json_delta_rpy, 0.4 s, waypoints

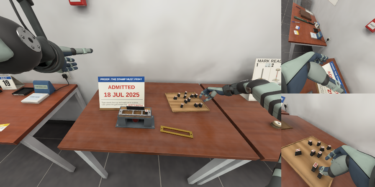R 563 -461 72, -4 52 -85, 100 9 1, 14, tips 13 21 105, 13 59 105, 5 37 62, -8 34 55. L 478 159 380, 86 -46 -22, -34 -84 42, 81, tips 13 10 103, 18 -89 104, 3 -89 105, -11 -90 102. Base. Camera 140 -10 474, 79 -8 -61, -10 -100 0

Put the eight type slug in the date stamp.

{"right": {"position": {"x": -2.3, "y": 26.1, "z": -35.6}, "rotation": {"roll": 0.1, "pitch": 0.2, "yaw": -0.4}, "thumb": {"thumb_x": 0.1, "thumb_y": -0.2, "thumb_z": 0.0}, "index": {"index_x": 0.0, "index_y": -0.3, "index_z": 0.0}, "middle": {"middle_x": 0.0, "middle_y": 0.1, "middle_z": 0.2}, "ring": {"ring_x": 0.2, "ring_y": -0.2, "ring_z": -0.3}}, "left": {"position": {"x": -0.6, "y": -0.1, "z": 0.3}}, "base": {"forward": -0.2, "left": -0.2, "turn_left": 0.0}}
